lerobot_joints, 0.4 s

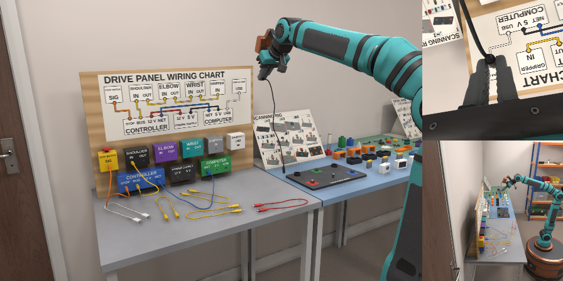R joints -10 -10 83 1 59 -1, 672 110 483, 73 14 -67, -18 98 0, 10. Camera -416 562 517, 95 -20 -24, -22 -98 -4
{"j1.pos": -10.0, "j2.pos": -10.0, "j3.pos": 83.3, "j4.pos": 0.7, "j5.pos": 58.5, "j6.pos": -0.5, "grip.pos": 9}

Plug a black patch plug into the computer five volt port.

{"j1.pos": -8.6, "j2.pos": -12.3, "j3.pos": 98.3, "j4.pos": 1.9, "j5.pos": 45.7, "j6.pos": -2.7, "grip.pos": 0}
